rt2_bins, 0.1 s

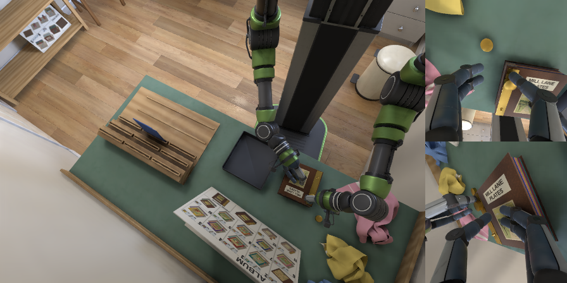R 423 49 59, 40 58 -71, -39 -59 -70, 13, tips 0 -16 146, 12 14 147, -12 14 147. L 488 144 56, 0 0 -100, 0 -100 0, 43, tips 0 31 146, 12 -29 147, -12 -29 147. Base. Camera 677 -95 1011, -29 -23 -93, -36 92 -12

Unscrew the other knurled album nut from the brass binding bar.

0 128 128 128 128 128 128 189 128 128 128 128 128 128 128 128 128 123 132 127 128 128 128 170 128 128 128 128 128 128 128 128 128 128 128 128
